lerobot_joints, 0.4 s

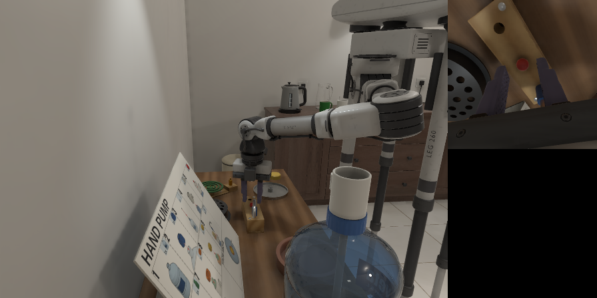R joints -49 90 104 120 97 78 63, 645 -73 76, 0 0 -100, -71 70 0, 35. Torso joints 667. Base. Camera 1105 607 504, -45 -84 -31, -88 48 -2
{"j1.pos": -49.0, "j2.pos": 89.7, "j3.pos": 103.8, "j4.pos": 119.9, "j5.pos": 97.2, "j6.pos": 78.4, "j7.pos": 62.8, "grip.pos": 32, "t1.pos": 667.5, "forward.pos": 0.0, "left.pos": 0.0, "turn_left.pos": 0.0}

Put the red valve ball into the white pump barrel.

{"j1.pos": -48.9, "j2.pos": 88.6, "j3.pos": 105.6, "j4.pos": 119.3, "j5.pos": 99.0, "j6.pos": 77.1, "j7.pos": 62.8, "grip.pos": 32, "t1.pos": 667.5, "forward.pos": 0.0, "left.pos": -0.2, "turn_left.pos": 0.0}
